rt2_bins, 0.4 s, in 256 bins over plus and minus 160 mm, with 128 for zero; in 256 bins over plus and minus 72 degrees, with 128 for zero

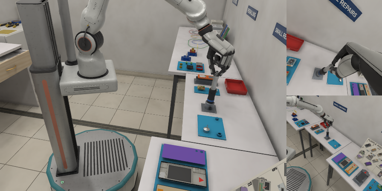R 646 -280 215, 1 -2 -100, 75 -67 2, 1, tips 21 51 176, 23 84 178, 9 62 97, -14 59 86, -31 57 78. Camera 97 -1083 621, 20 83 -52, 98 -21 3

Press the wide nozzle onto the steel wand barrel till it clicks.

0 128 128 138 128 128 128 202 128 112 128 127 143 128 128 127 133 128 128 131 127 128 131
